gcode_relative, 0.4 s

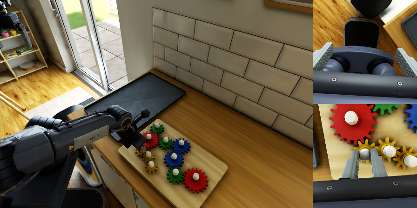R 77 -535 984, 22 -22 -95, -71 -71 0, 20. L 377 -16 1287, 0 0 -100, 0 -100 0, 110. Base. Camera -381 -611 1627, 74 1 -67, -1 -100 -2

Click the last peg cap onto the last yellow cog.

T1 G91 G1 X0.0 Y-0.2 Z-12.8 A-0.2 B0.0 C0.0 S0.0
T2 G91 G1 X-0.2 Y0.5 Z0.1
